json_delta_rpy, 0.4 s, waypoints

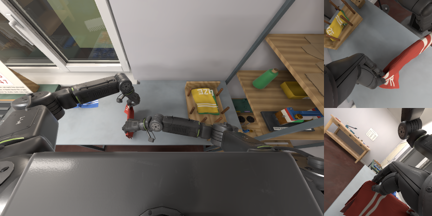R 288 198 164, -1 53 -85, 0 85 53, 1, tips 12 28 105, 21 41 105, 7 43 106, -8 36 47, -18 35 43. L 457 198 160, 0 52 -85, 0 85 52, 0, tips 14 -25 105, 20 -37 104, 6 -38 106, -8 -36 47, -18 -35 43. Base. Head 0 62. Camera 118 2 760, 47 0 -88, 0 -100 0

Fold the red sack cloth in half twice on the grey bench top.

{"right": {"position": {"x": 1.2, "y": 11.9, "z": 1.8}, "rotation": {"roll": 3.2, "pitch": 0.1, "yaw": -0.5}, "grip": 0.00, "thumb": {"thumb_x": 3.0, "thumb_y": 20.4, "thumb_z": -7.8}, "index": {"index_x": -3.7, "index_y": -9.6, "index_z": -3.9}, "middle": {"middle_x": -2.9, "middle_y": -10.3, "middle_z": -6.5}, "ring": {"ring_x": -0.1, "ring_y": -0.2, "ring_z": 0.0}, "little": {"little_x": 0.4, "little_y": -0.4, "little_z": 0.3}}, "left": {"position": {"x": 0.0, "y": 14.1, "z": 3.2}, "rotation": {"roll": 3.4, "pitch": 0.2, "yaw": -0.2}, "thumb": {"thumb_x": 0.4, "thumb_y": -20.3, "thumb_z": -7.2}, "index": {"index_x": -3.5, "index_y": 6.2, "index_z": -2.8}, "middle": {"middle_x": -2.1, "middle_y": 9.1, "middle_z": -5.5}, "ring": {"ring_x": -0.4, "ring_y": 0.6, "ring_z": 0.5}, "little": {"little_x": 0.5, "little_y": 0.7, "little_z": 0.8}}, "base": {"forward": 0.0, "left": -0.1, "turn_left": 0.0}}
